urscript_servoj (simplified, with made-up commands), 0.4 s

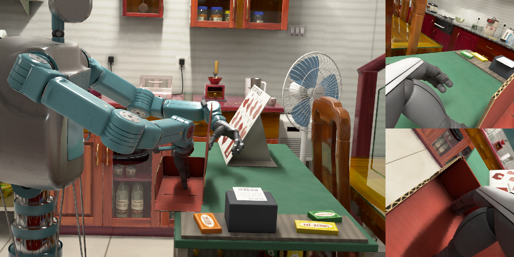R joints 73 21 -84 88 77 -47 -35, 484 35 14, 19 4 -98, -7 100 2, 96, tips 15 -12 123, 21 106 124, 4 106 125. L joints 59 34 -44 61 112 -58 -4, 601 144 101, -30 -79 -53, -94 35 0, 73, tips 15 -3 125, 22 -90 126, 4 -91 125. Torso joints 267. Base. Camera 565 -1669 510, -4 98 -19, 100 4 4
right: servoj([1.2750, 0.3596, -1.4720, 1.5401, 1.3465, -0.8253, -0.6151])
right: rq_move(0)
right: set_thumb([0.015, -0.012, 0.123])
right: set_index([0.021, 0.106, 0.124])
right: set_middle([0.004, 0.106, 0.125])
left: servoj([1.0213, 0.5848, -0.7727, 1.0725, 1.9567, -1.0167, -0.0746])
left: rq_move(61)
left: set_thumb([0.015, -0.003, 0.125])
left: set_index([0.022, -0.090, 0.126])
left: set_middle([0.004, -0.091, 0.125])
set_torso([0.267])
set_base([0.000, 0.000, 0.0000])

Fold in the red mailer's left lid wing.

right: servoj([1.2660, 0.3437, -1.4860, 1.5092, 1.3474, -0.8317, -0.6260])
right: rq_move(20)
right: set_thumb([0.017, -0.007, 0.125])
right: set_index([0.021, 0.105, 0.125])
right: set_middle([0.005, 0.110, 0.126])
left: servoj([0.9283, 0.6921, -0.7573, 1.3001, 1.9460, -0.9617, 0.0180])
left: rq_move(112)
left: set_thumb([0.016, -0.019, 0.123])
left: set_index([0.021, -0.078, 0.125])
left: set_middle([0.004, -0.081, 0.125])
